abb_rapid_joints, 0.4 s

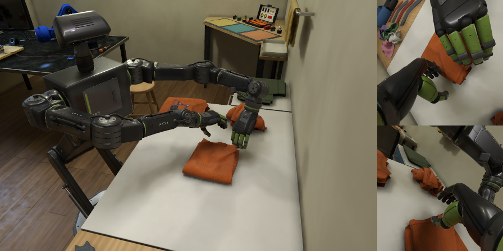R joints 92 -7 -104 77 72 -16 28, 442 296 90, 9 41 -91, 25 87 42, 50, tips 15 14 124, 21 79 126, 4 79 125, -13 80 121, -27 82 110. L joints 88 41 -82 53 109 -91 -80, 567 315 81, 0 22 -98, 5 97 22, 50, tips 15 -14 124, 21 -79 126, 4 -79 126, -13 -80 121, -27 -82 110. Torso joints 323. Base. Camera 993 -529 776, -53 63 -56, 77 64 -2
T_ROB_R: MoveAbsJ [92.4,-6.9,-103.9,76.6,72.0,-16.4,27.5], vmax, fine, tool0;
T_ROB_R: g_MoveTo 50.4;
T_ROB_R: Set_thumb [14.7,13.9,124.2];
T_ROB_R: Set_index [21.3,79.4,125.8];
T_ROB_R: Set_middle [3.8,79.3,125.4];
T_ROB_R: Set_ring [-12.8,79.6,121.2];
T_ROB_R: Set_little [-27.5,81.6,109.5];
T_ROB_L: MoveAbsJ [88.2,40.6,-82.1,52.7,108.7,-90.8,-79.8], vmax, fine, tool0;
T_ROB_L: g_MoveTo 50.3;
T_ROB_L: Set_thumb [14.7,-14.1,124.0];
T_ROB_L: Set_index [21.0,-79.5,125.9];
T_ROB_L: Set_middle [3.8,-79.2,125.6];
T_ROB_L: Set_ring [-12.6,-80.0,121.4];
T_ROB_L: Set_little [-27.3,-81.6,109.6];
Set_torso [323.1];
Set_base [0.0,0.0,0.0];

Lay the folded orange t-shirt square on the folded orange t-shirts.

T_ROB_R: MoveAbsJ [88.1,-2.2,-94.2,89.7,48.8,-40.0,51.2], vmax, fine, tool0;
T_ROB_R: g_MoveTo 50.5;
T_ROB_R: Set_thumb [14.5,13.8,124.2];
T_ROB_R: Set_ring [-12.8,79.1,121.3];
T_ROB_R: Set_little [-27.4,81.8,109.5];
T_ROB_L: MoveAbsJ [89.2,37.8,-83.0,50.3,110.3,-90.1,-78.5], vmax, fine, tool0;
T_ROB_L: g_MoveTo 51.0;
T_ROB_L: Set_thumb [14.5,-13.9,124.0];
T_ROB_L: Set_middle [3.8,-79.3,125.6];
T_ROB_L: Set_ring [-12.6,-80.1,121.4];
T_ROB_L: Set_little [-27.3,-81.8,109.5];
Set_torso [320.6];
Set_base [0.1,-0.1,0.0];
